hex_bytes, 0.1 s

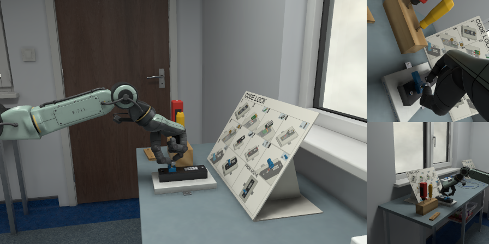R -33 326 801, 22 95 -22, 76 -3 65, 3, tips 23 39 129, 24 70 130, 8 53 79, -14 51 70. Base. Camera 398, 0 24 97, 100 1 0

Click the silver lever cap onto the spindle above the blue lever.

800800800800800800FFF800800800800800800800800800800800800800800800
